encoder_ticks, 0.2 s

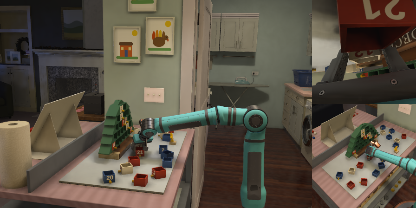R joints -8 -3 107 -44 55 72, 725 -32 41, 50 -50 -71, 70 71 0, 59. Base. Camera 71 1576 638, 31 -93 -19, -95 -32 2
1955,2011,3261,1551,2670,2867,59,0,0,2048

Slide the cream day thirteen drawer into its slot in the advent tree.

1955,2011,3261,1551,2670,2867,44,0,0,2048
